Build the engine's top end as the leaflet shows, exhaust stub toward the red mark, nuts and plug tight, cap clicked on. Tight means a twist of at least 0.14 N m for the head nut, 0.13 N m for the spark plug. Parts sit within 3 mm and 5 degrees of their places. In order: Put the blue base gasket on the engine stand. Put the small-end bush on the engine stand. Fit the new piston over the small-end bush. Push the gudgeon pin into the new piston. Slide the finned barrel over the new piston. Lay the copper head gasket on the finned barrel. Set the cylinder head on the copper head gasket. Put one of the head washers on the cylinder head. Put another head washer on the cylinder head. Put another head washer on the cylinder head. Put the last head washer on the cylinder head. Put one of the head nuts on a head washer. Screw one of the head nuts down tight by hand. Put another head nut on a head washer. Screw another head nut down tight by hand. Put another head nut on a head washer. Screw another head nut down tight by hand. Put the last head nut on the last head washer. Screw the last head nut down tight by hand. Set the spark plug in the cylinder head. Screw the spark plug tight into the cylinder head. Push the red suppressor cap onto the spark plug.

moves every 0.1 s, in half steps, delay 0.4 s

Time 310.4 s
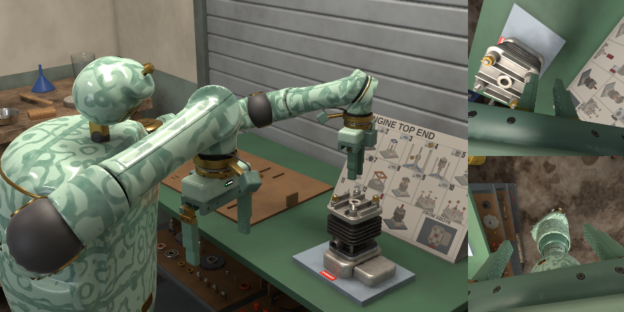C521 R490622462499600500434499425110e438589417 L567652597501600501540499592024e510619637

L452540608500390503500
L450540610501390501500
L450540610500390500500
L452538608500392500500
L452540611501390501500
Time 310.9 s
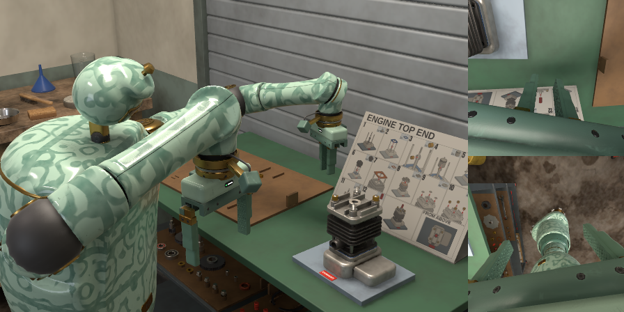C521 R490622462499600500434499425110e438589417 L554661625500600500445500583024e492622658

L453540610501390501500
L455538608500392500500
L453538607500392500500
L453538607500392500500
L453538607500392500500
